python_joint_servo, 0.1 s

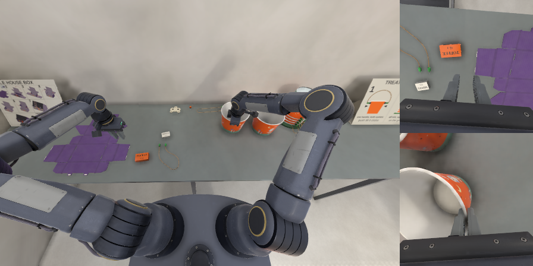R joints 12 49 22 87 -59 48 -35, 584 -199 126, 23 -6 -97, -94 24 -24, 5. L joints 68 43 71 96 -63 78 17, 441 400 192, 0 0 -100, 0 100 0, 25. Torso joints 573. Base. Head 0 54. Camera 46 1 777, 58 0 -81, 0 -100 0
right.servo_j([0.201, 0.854, 0.377, 1.523, -1.023, 0.837, -0.611])
right.gripper.move(0.005)
left.servo_j([1.184, 0.756, 1.236, 1.668, -1.098, 1.362, 0.292])
left.gripper.move(0.025)
torso.move(0.573)
base.move(0.000, 0.000, 0.000)
head.move(-0.002, 0.950)

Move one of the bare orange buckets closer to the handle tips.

right.servo_j([0.193, 0.805, 0.402, 1.532, -0.989, 0.879, -0.636])
right.gripper.move(0.000)
left.servo_j([1.185, 0.755, 1.237, 1.669, -1.098, 1.361, 0.291])
head.move(-0.001, 0.950)
